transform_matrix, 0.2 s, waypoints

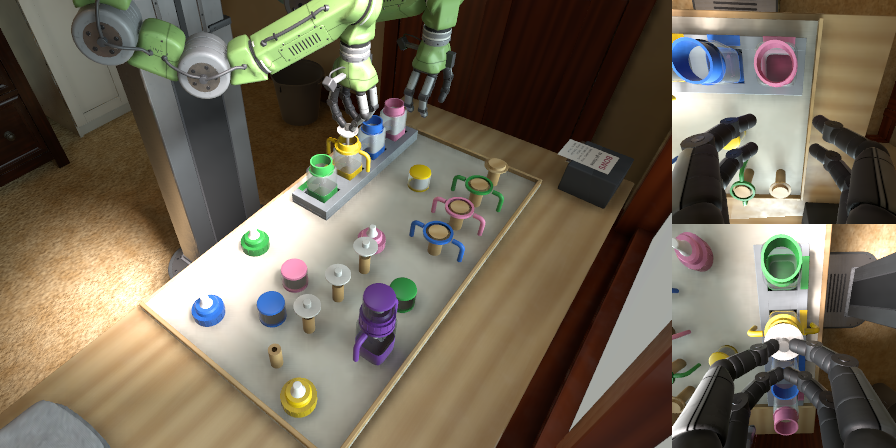R 356 89 164, 0 0 -100, -100 -1 0, 9, tips 18 -12 146, 18 13 146, -18 5 146, -18 -6 146. L 433 275 149, 0 0 -100, -1 100 0, 62, tips 19 39 146, 18 -39 146, -18 -39 146, -18 39 146. Base. Camera 883 -626 760, -43 54 -72, 78 62 0
right matrix: 0.010 -1.000 -0.004 0.356 -1.000 -0.010 -0.002 0.089 0.002 0.004 -1.000 0.164; gripper: 0.009; thumb: 0.018 -0.012 0.146; index: 0.018 0.013 0.146; middle: -0.018 0.005 0.146; ring: -0.018 -0.006 0.146
left matrix: -1.000 -0.010 0.001 0.433 -0.010 1.000 -0.002 0.275 -0.001 -0.002 -1.000 0.149; gripper: 0.062; thumb: 0.019 0.039 0.146; index: 0.018 -0.039 0.146; middle: -0.018 -0.039 0.146; ring: -0.018 0.039 0.146
base: 0.000 0.000 0.000

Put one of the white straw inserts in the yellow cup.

right matrix: 0.010 -1.000 -0.002 0.356 -1.000 -0.010 0.002 0.090 -0.002 0.001 -1.000 0.146; gripper: 0.000; thumb: 0.018 -0.003 0.143; index: 0.018 -0.001 0.140; middle: -0.018 -0.007 0.140; ring: -0.018 0.004 0.141
left thumb: 0.019 0.038 0.146; middle: -0.018 -0.038 0.146
